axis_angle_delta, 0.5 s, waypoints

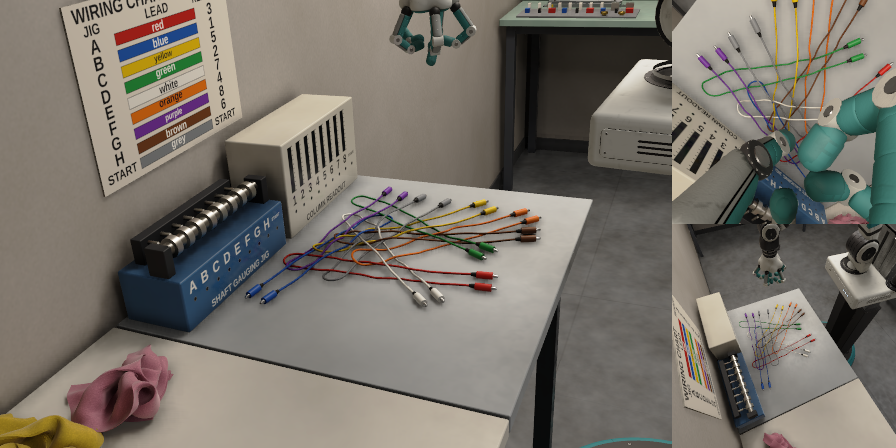R 507 -6 338, 0 0 -100, 0 100 0, 13, tips 0 0 147, 25 -8 108, 13 18 112, -13 18 112, -26 -9 108. Camera -70 1227 666, 50 -75 -43, -85 -52 -8

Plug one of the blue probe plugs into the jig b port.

rotation: 0.50 -0.80 0.33 0.1; gripper: 2.1; thumb: 0.0 0.0 0.0; index: 0.0 0.0 0.0; middle: 0.4 0.5 1.6; ring: -0.4 0.5 1.6; little: 0.0 0.0 0.0
